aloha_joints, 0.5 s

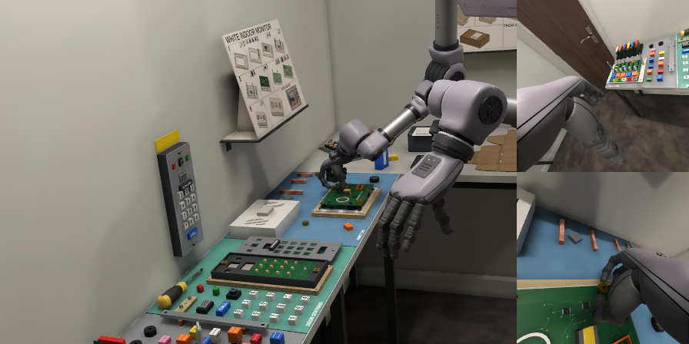R joints -16 14 76 -27 -58 98, 281 -479 29, 0 0 -100, 19 -98 0, 14, tips 16 25 108, 23 65 110, 5 44 74, -11 40 66, -27 38 59. L joints 22 23 85 23 -71 -2, 593 425 283, 0 0 -100, -100 0 0, 96, tips 15 12 123, 26 -105 124, 5 -106 125, -16 -106 122, -40 -102 103. Torso joints 734. Base. Camera 1113 1197 706, -31 -90 -30, -93 36 -11
[0.386, 0.396, 1.488, 0.405, -1.235, -0.033, 1.00, 0.015, 0.012, 0.123, 0.026, -0.105, 0.124, 0.005, -0.106, 0.125, -0.016, -0.106, 0.122, -0.040, -0.102, 0.103, -0.280, 0.247, 1.325, -0.476, -1.015, 1.712, 0.15, 0.016, 0.025, 0.108, 0.023, 0.065, 0.110, 0.005, 0.044, 0.074, -0.011, 0.040, 0.066, -0.027, 0.038, 0.059, 0.734, 0.000, 0.000, 0.000]

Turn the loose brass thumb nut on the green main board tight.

[0.386, 0.396, 1.488, 0.405, -1.235, -0.033, 1.00, 0.015, 0.012, 0.123, 0.026, -0.105, 0.124, 0.005, -0.106, 0.125, -0.016, -0.106, 0.122, -0.040, -0.102, 0.103, -0.268, 0.242, 1.318, -0.475, -1.046, 1.742, 0.04, 0.015, 0.030, 0.108, 0.022, 0.055, 0.110, 0.005, 0.044, 0.074, -0.011, 0.040, 0.066, -0.027, 0.038, 0.059, 0.734, 0.000, 0.000, 0.000]
